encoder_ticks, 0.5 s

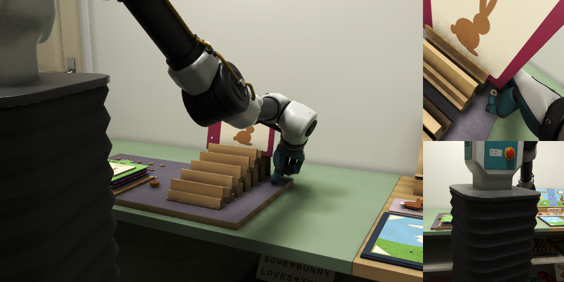R joints 24 26 56 50 -50 -18, 530 -410 15, 1 26 -97, 100 -4 0, 9, tips 18 30 107, 18 64 108, 7 44 75, -10 40 66, -21 39 60. Torso joints 432. Base. Camera -653 -498 400, 95 21 -23, 21 -98 -1
2316,2348,2684,2614,1479,1843,9,18,30,107,18,64,108,7,44,75,-10,40,66,-21,39,60,432,0,0,2048

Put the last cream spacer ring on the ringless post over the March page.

2316,2348,2684,2614,1479,1843,4,18,32,105,19,58,107,7,44,74,-10,40,66,-21,39,60,432,0,0,2048
